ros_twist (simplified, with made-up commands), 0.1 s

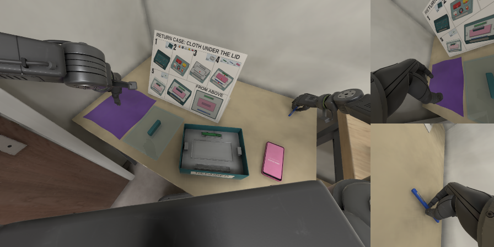R 476 -619 833, 20 -28 -94, 83 55 1, 0, tips 12 30 105, 13 47 106, 5 36 62, -8 34 55, -18 33 49. L 467 175 1026, 2 18 -98, -100 -4 -3, 27, tips 12 -12 104, 12 -66 105, 5 -36 62, -9 -34 55, -18 -33 50. Base. Camera 122 -9 1350, 54 -7 -84, -12 -99 0

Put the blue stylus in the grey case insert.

right_twist: {linear: {x: 0.001, y: -0.002, z: 0.098}, angular: {x: 0.00, y: 0.00, z: 0.00}}
right_gripper: {position: 0.000}
right_thumb: {thumb_x: 0.001, thumb_y: 0.013, thumb_z: 0.007}
right_index: {index_x: 0.001, index_y: -0.014, index_z: 0.006}
right_middle: {middle_x: 0.000, middle_y: 0.000, middle_z: 0.000}
right_ring: {ring_x: 0.000, ring_y: 0.000, ring_z: -0.014}
right_little: {little_x: 0.000, little_y: 0.000, little_z: 0.000}
left_twist: {linear: {x: 0.000, y: 0.000, z: 0.000}, angular: {x: 0.00, y: 0.00, z: 0.00}}
left_gripper: {position: 0.027}
left_thumb: {thumb_x: 0.000, thumb_y: 0.000, thumb_z: 0.000}
left_index: {index_x: 0.000, index_y: 0.000, index_z: 0.000}
left_middle: {middle_x: 0.000, middle_y: 0.000, middle_z: 0.000}
left_ring: {ring_x: 0.000, ring_y: 0.000, ring_z: 0.000}
left_little: {little_x: 0.000, little_y: 0.000, little_z: 0.000}
cmd_vel: {linear: {x: 0.000, y: 0.000}, angular: {z: 0.00}}
